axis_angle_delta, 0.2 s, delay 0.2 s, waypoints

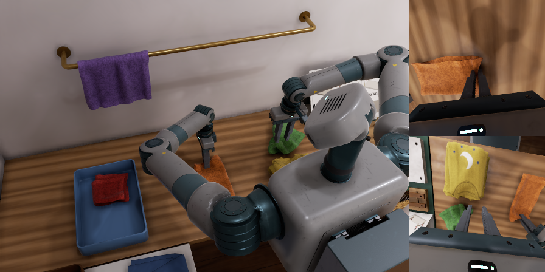R 494 -211 1003, 5 0 -100, 17 98 1, 30. L 632 53 824, -16 3 -99, 97 -18 -16, 9. Base. Camera -296 489 2099, 62 -29 -73, -42 -91 0

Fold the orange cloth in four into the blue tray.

right position: 0.0 -0.1 0.0; rotation: -0.95 -0.27 -0.14 0.3
left position: -1.7 0.3 6.8; rotation: -0.01 -0.99 0.17 0.5; gripper: 0.6
base: 0.0 0.0 0.0
